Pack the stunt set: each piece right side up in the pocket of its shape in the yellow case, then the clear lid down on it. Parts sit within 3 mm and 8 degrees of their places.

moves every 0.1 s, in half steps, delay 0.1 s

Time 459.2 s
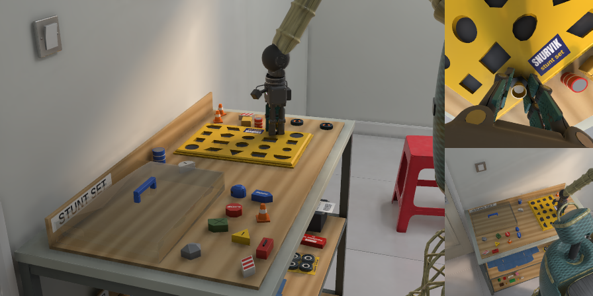C522 R537666694500600500484500599029e603509706

hold
hold
R499500498500500500510
R499500498500500500507
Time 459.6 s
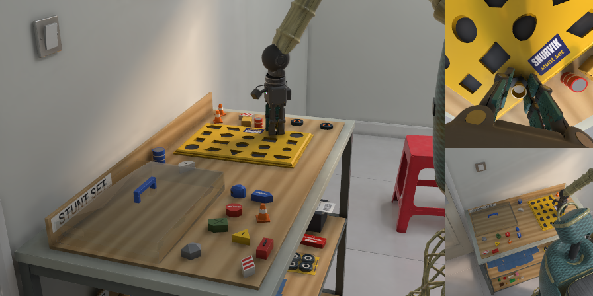C522 R537666694500600500484500599032e603509706

hold
hold
R502490499
R502468499
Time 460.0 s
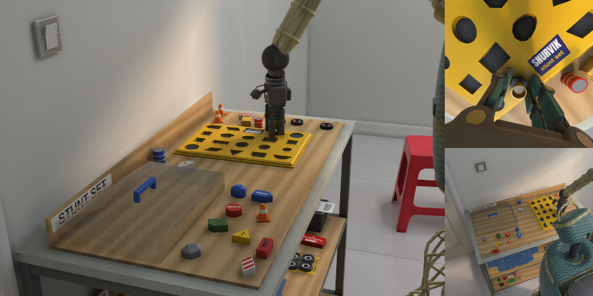C522 R537666694500600500484500599036e604509706

R502440499
R504410502e563458506
R515406521e581462516
R540436557e590480531
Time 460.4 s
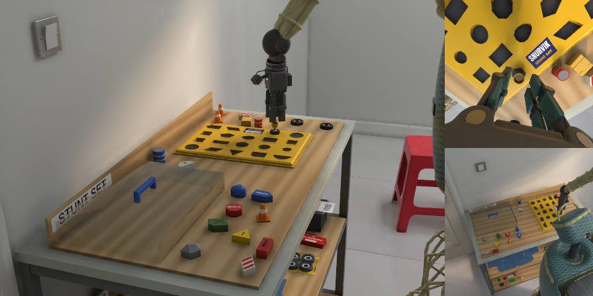C522 R538649696499600500483500599036e616501708

R563474586499500498517e593500543
R572498597e589512548
R567516593e573520546
R559536579502500499500e548528539
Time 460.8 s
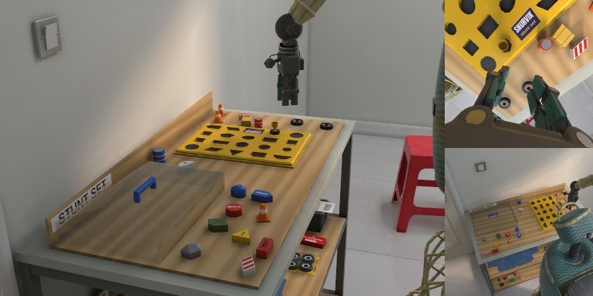C522 R552647714500600499483501599053e635502717

R544552560e521530529
R528558537e494528520
R513552518e480522513
R505534504e480514505
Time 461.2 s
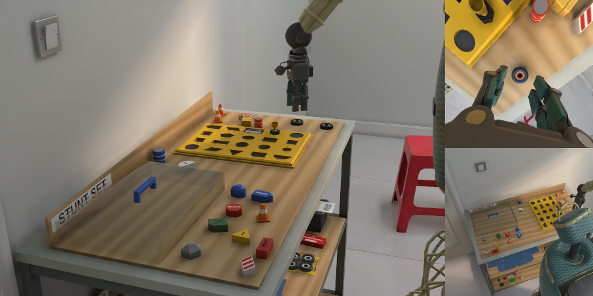C522 R558657723500600499483501599053e638508722

R502518499
hold
R500502500
hold
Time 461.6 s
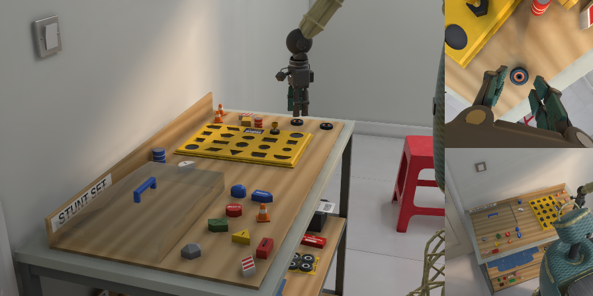C522 R559661724500600500483500599053e635510723

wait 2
R501498497
R501498497
R501498497
hold
R499498498
hold
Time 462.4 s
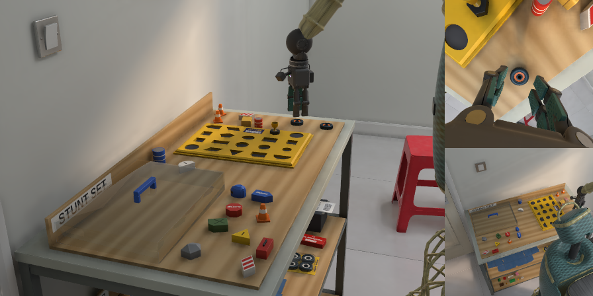C522 R559661723500600500483500599053e635510723

R499500498
R499516498
R497534499
R497540499
R500532500500500500480
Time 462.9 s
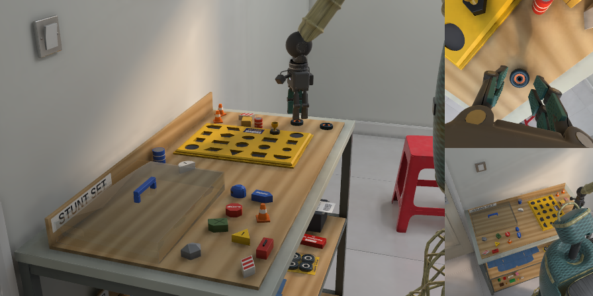C522 R558665723500600500483500599053e630512723

R502518499
hold
hold
hold
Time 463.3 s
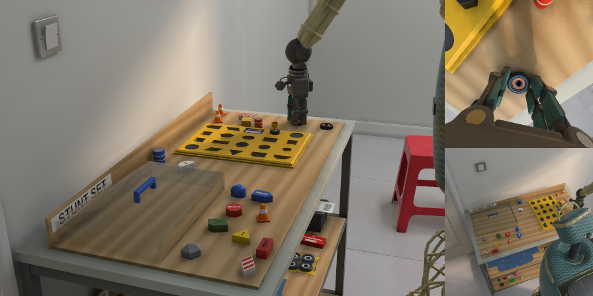C522 R558669723500600500483500599041e629513723

hold
R500478496e518490498
R499454487e528476492
R495440458e516458476
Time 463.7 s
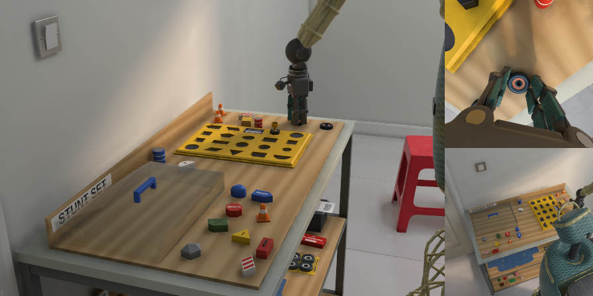C522 R558666723500600500484500599041e632511723

R490444424e492450460
R485464401e467452450
R487486392e449462449
R489500399e443472451
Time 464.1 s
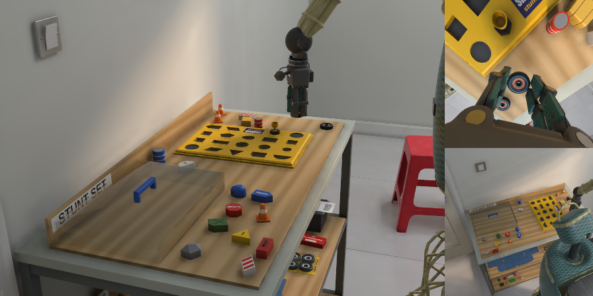C522 R556656706500600500483500599041e625501712

R489508410e443482453
R489516429e447494465
R493524450
R497524476
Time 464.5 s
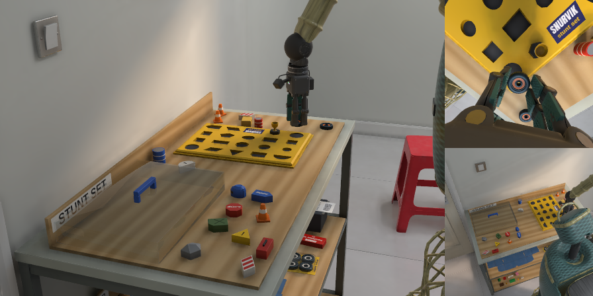C522 R554659689500600500484500599041e613498703

R500518493
R502510499
hold
hold
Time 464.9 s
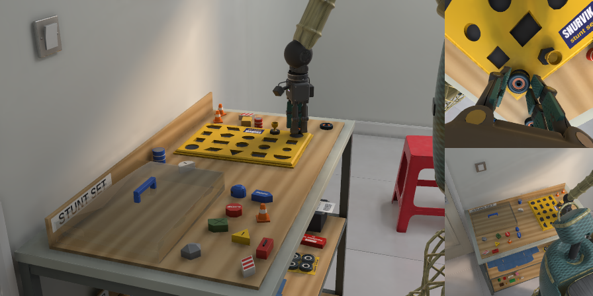C522 R554662687500600500484500599041e610500703

hold
hold
hold
R501500502
hold
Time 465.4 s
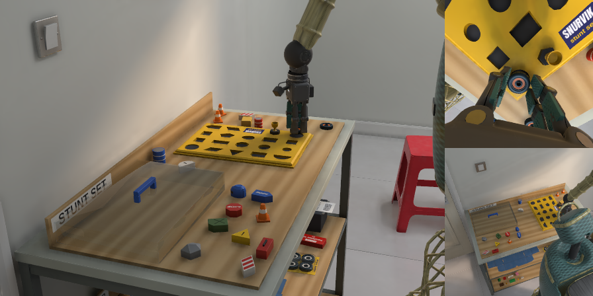C522 R554662687500600500483500599041e611500703

hold
hold
R497502499
R497506499
R500510500
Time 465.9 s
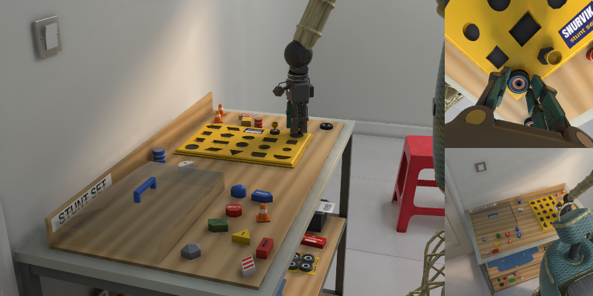C522 R553663688500600500483500599041e610500703

R500510500
R500508500
R499508498
R501508497
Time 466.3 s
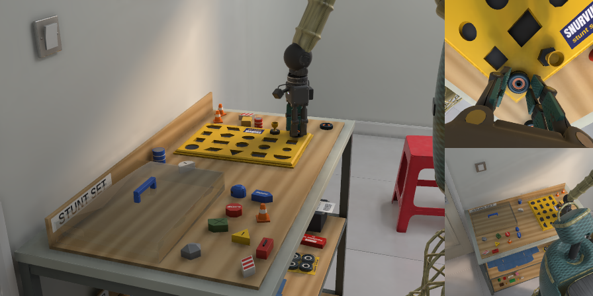C522 R553664688500600500483500599041e609501703

R500508500
R500504500
hold
hold
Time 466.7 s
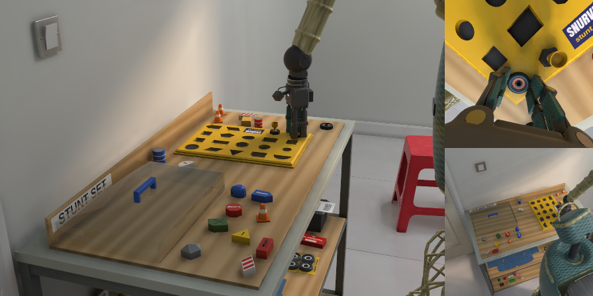C522 R553666688500600500484500599041e607502702

R499500498500500500510
R499500498500500500507
hold
hold
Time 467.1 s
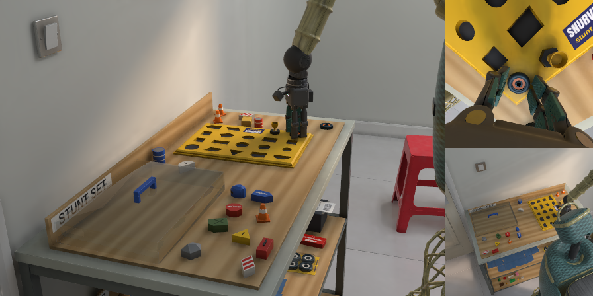C522 R553666688500600500483500599048e607502702

R504484502
R509456506e548478513
R533448527e577474525
R567464555e596482537
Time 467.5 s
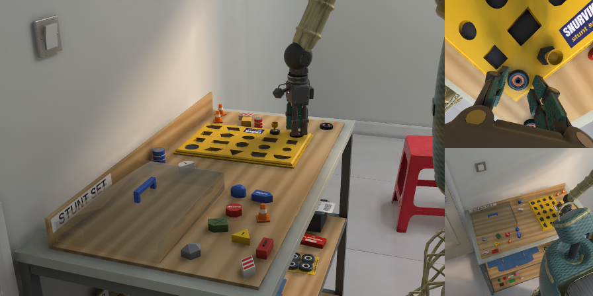C522 R555660689500600500483500599048e616498705

R587486575500500500505e602492543
R590498580e599498542
R581504570e582502534
R567510555e560506524
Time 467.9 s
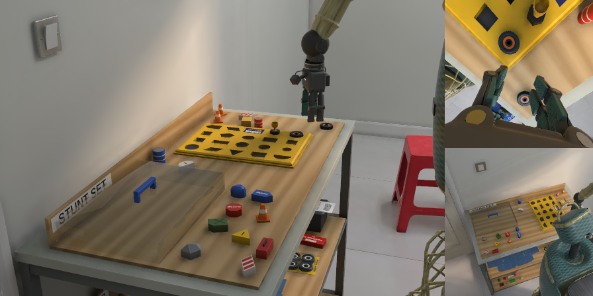C522 R572657704499600499484501599054e637497714

R546514540e534506517
R526516524e510506508
R512512511
hold
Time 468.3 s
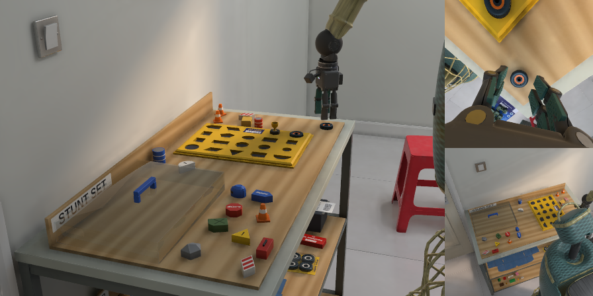C522 R581660711499600499483501599053e642499716

hold
hold
hold
R502520499
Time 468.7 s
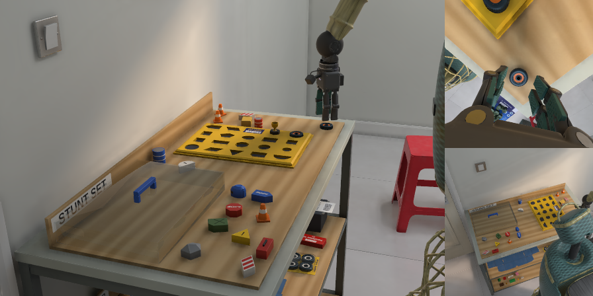C522 R581661712500600500484500599053e642499716

R503538498
R502542499
R500530500500500500479
R502514499e489510505
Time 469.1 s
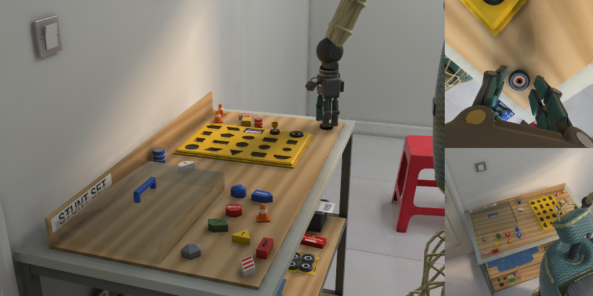C522 R582668712500600500483500599053e634502717

Re499504503
hold
hold
hold
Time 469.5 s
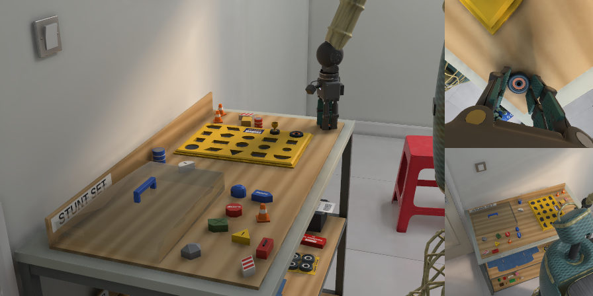C522 R582669712500600500484500599041e634503717

R496474498
R487446494e541476493
R456432483e529476489
R422436469e496484486
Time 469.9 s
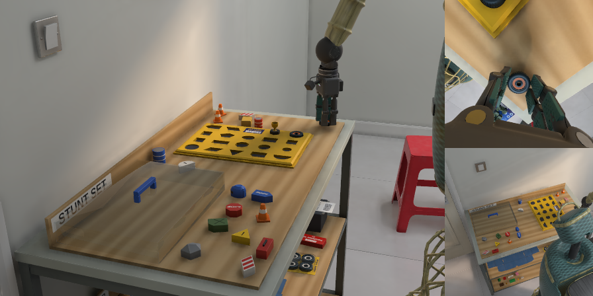C522 R580662711500600500484500599041e639499715

R397454460e459496483
R388474457e436508484
R384490454e420518481
R384496454e415522480
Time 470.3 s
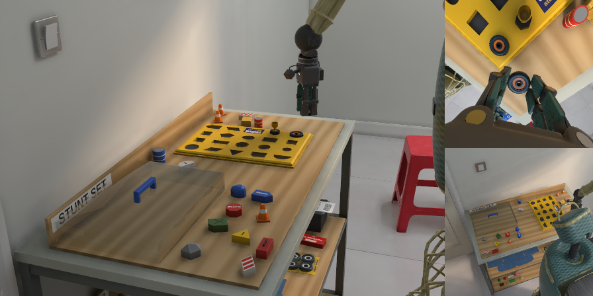C522 R558653703501600500484500599041e626499711

R382498454e414524478
R382500454e416526475
R383502455e415528470
R383500455e417530469
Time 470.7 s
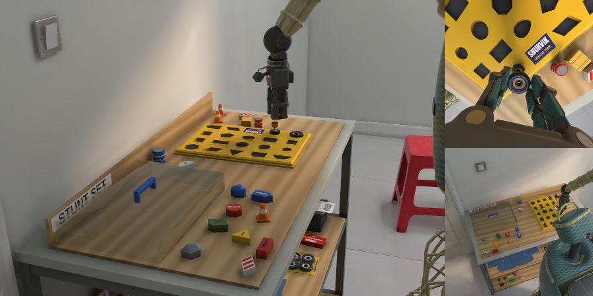C522 R533653693501600500484500599041e607505705

R383500455e419532468
R383502455e421536464
R383502455e423538463
R383500455e424540460
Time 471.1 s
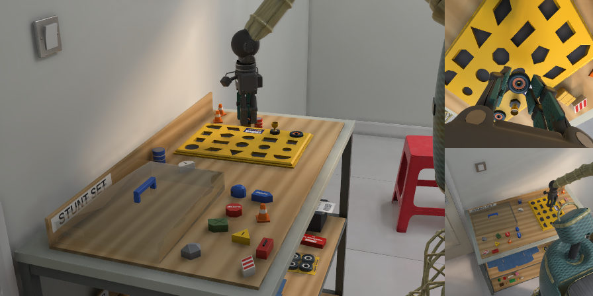C522 R507653683501600500483500599041e590512698

R385502456e424544458
R388508457e426550457
R396516461e431552458
R409522467e438552461
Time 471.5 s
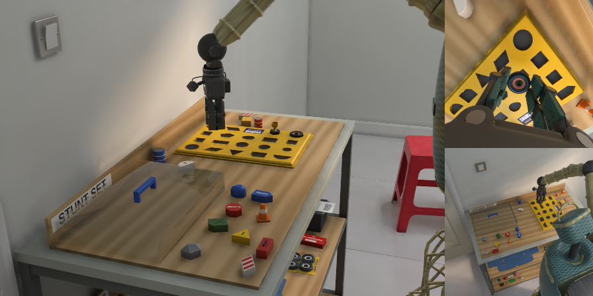C522 R486653675501600500483501599041e577520691

R434530477e451548471
R458536486
R482532494
R496522500
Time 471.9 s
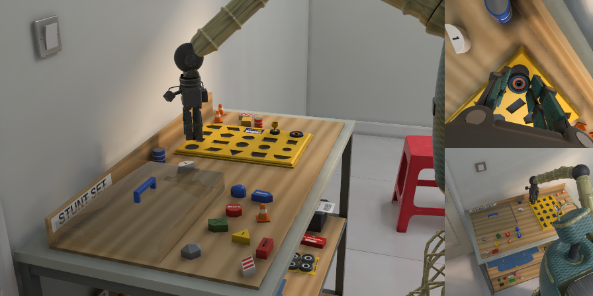C522 R470660669501600500483500599041e565531684

R501510502
hold
hold
hold
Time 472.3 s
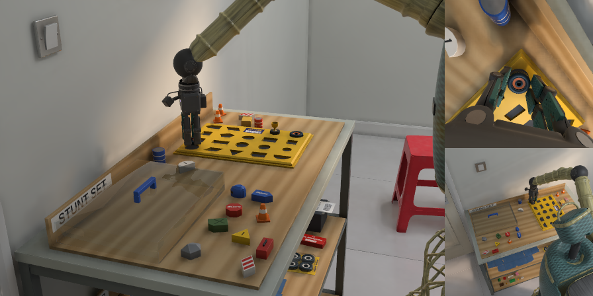C522 R470662669500600500483500599041e565532684

R499504498
R501508497
R501512497
R500510500
R500510500
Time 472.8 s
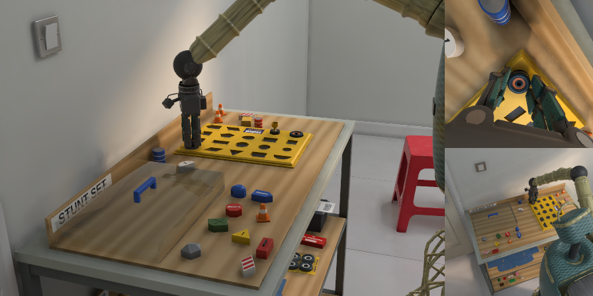C522 R470664669500600500483500599041e564533683

R500508500
R499508498
R499508498
hold
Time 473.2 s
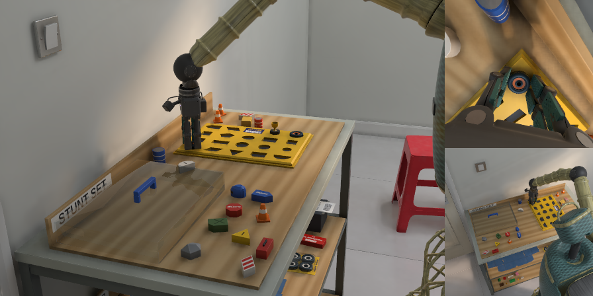C522 R470666669500600500483500599041e564535683

hold
R500502500500500500510
R500502500500500500507
hold
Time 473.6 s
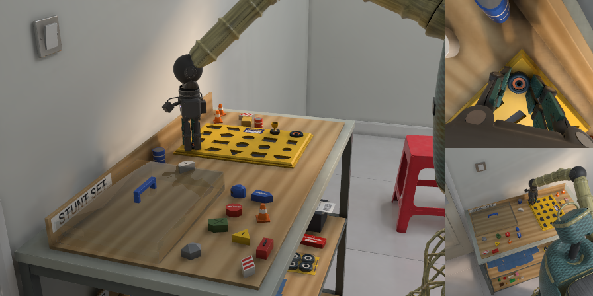C522 R470667669500600500483500599048e563535683

hold
R500496500
R501476502
R504452510
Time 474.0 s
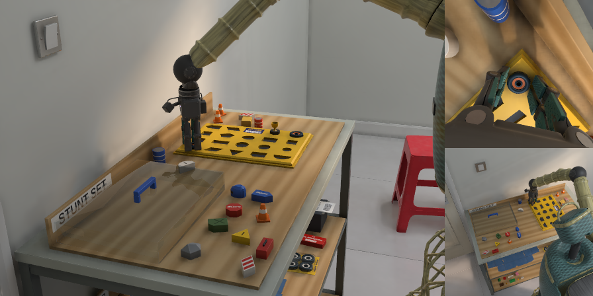C522 R470666669500600500483500599048e564534683

R513440544e536470532
R526444580500500500483e549476552
R534462608e554486563
R535480617e551498563
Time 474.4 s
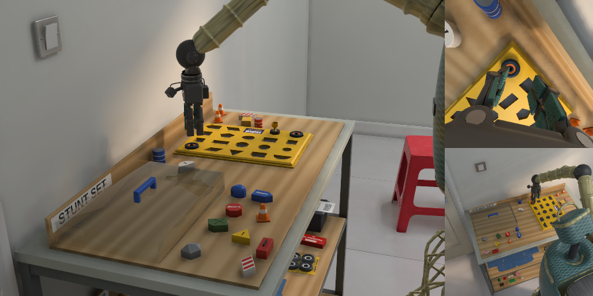C522 R474655681500600500483500599037e574528692

R535492617e547506560
R534496615e545512557
R534500615e543516553
R535500613e541518550
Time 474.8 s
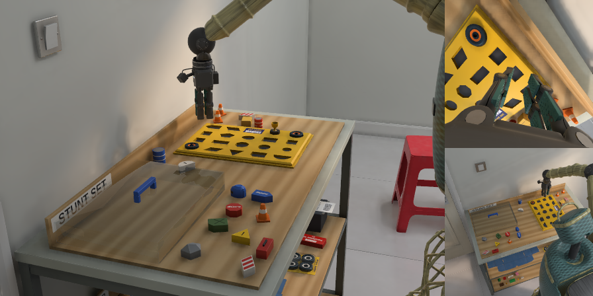C522 R481653706500600500483500599031e583530705

R531500603e536516543
R528500591e530516538
R522500573e524514527
R518500555e517512520
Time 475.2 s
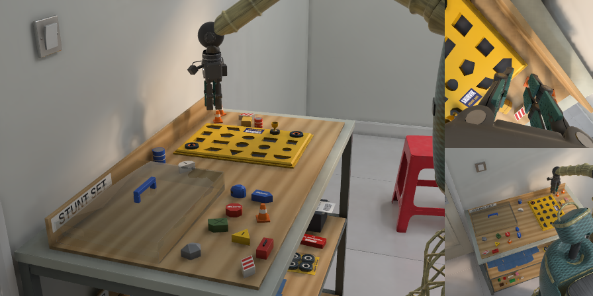C522 R488653728500600499483501599031e591534713

R511498536
R505496520
R503498508
hold
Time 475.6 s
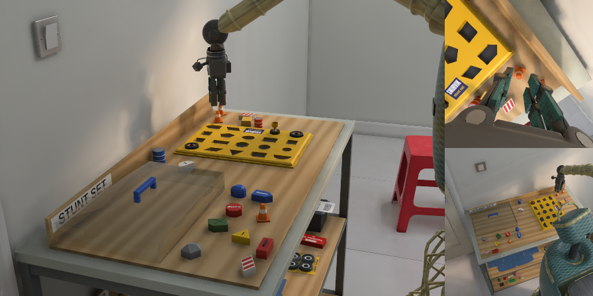C522 R490653735500600500483500599031e592535715

hold
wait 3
R501496497
hold
hold
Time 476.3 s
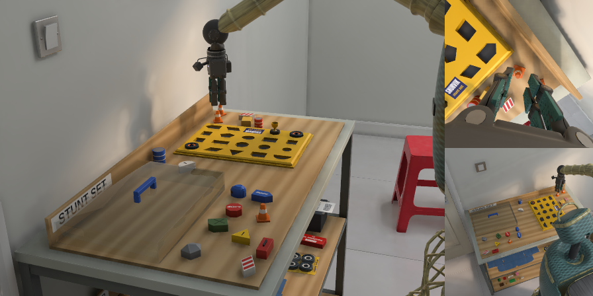C522 R490653735500600500483500599031e592535715

R499500498
hold
hold
R500516496
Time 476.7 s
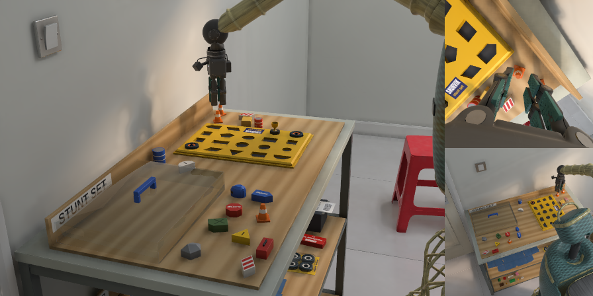C522 R490653735500600500483500599031e592535715

R497536492
R499556494
R499562498
R500550500
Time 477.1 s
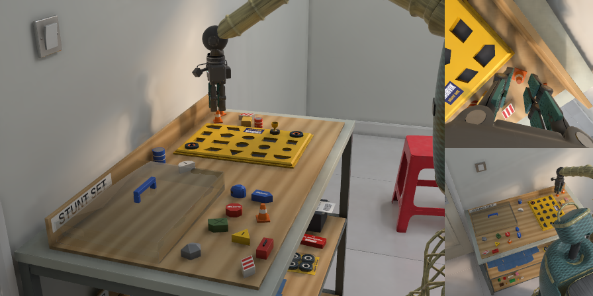C522 R490662734500600500483500599031e589540715

R501530497500500500479
R501512497
hold
hold
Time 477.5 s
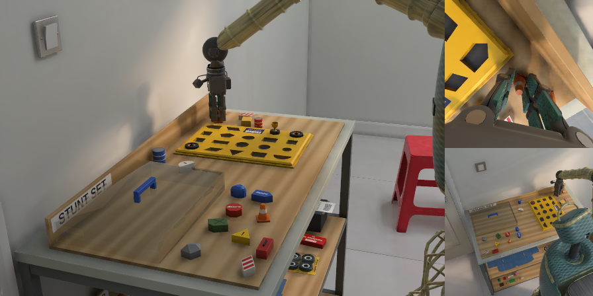C522 R489668734500600500483500599019e587543715

hold
hold
R500476496500504500500e508488502
R497452488500508500500e515470498
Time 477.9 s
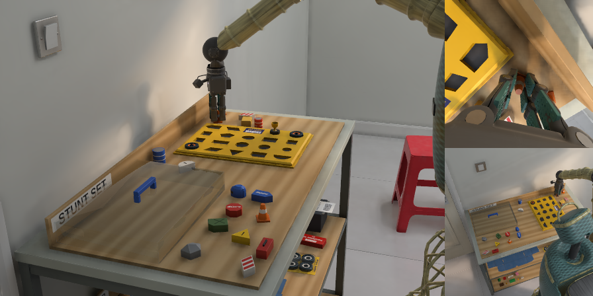C522 R489667734500600500484500599018e588542715

R491438456500518500500e502452480
R482444422500530500500e484444458
R474464398502538499500e471450445
R473486392502542499500
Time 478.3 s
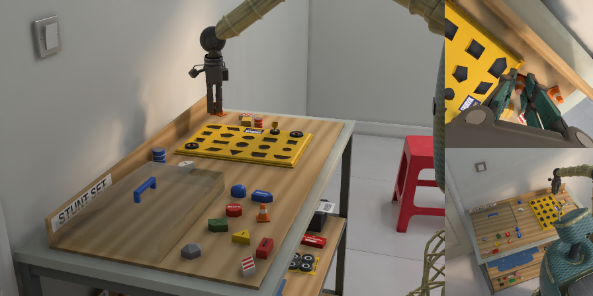C522 R486656720500600500504500600018e586531708

R475500400500538500500
R479506409497532499500
R484516430497522499500
R489524452500514500500
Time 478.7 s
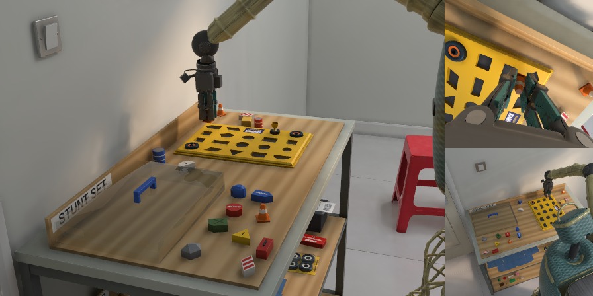C522 R482657702500600500527500596018e579527698

R495524477
R499518494
R500510500498500501500
R500502500
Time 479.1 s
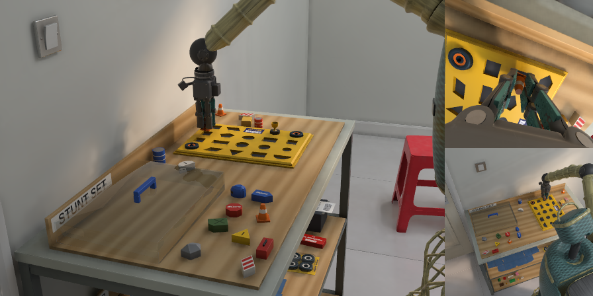C522 R481661698500600500531500595018e575528694

hold
hold
R500502500
R500506500500498500500
R500510500e499508506
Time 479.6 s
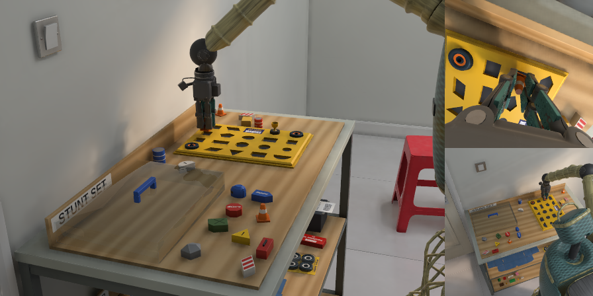C522 R481661698500600500531500595018e575528694

R499508498e499508506
R499508498e497508502
R502508499e497504499
R502508499e497504499
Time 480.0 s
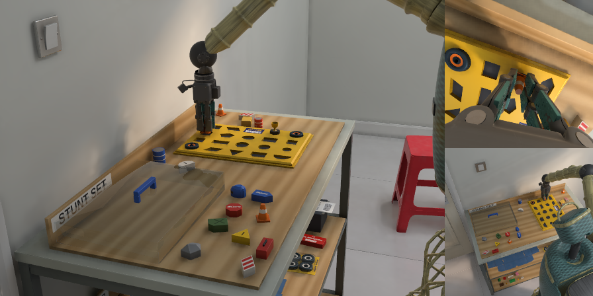C522 R480664698500600500530500595018e574530695

R499508498e498506501
R499508498
R499512498
R499514498
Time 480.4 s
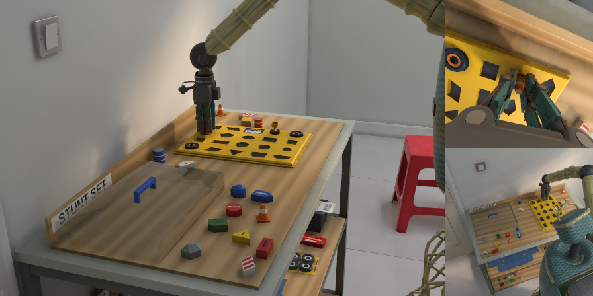C522 R481665698500600500530500595018e574531695

R500500500
hold
hold
R499502498
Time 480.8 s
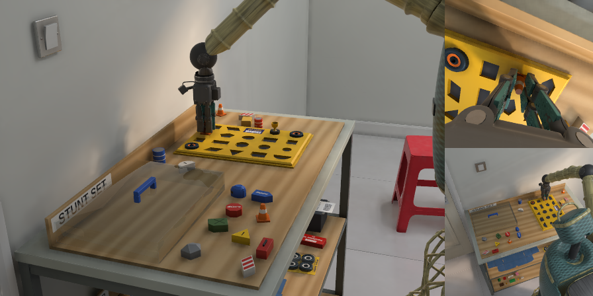C522 R481664698500600500530500595018e574531695

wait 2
R499500498
R499498498
R499494498
R501494497500498500500
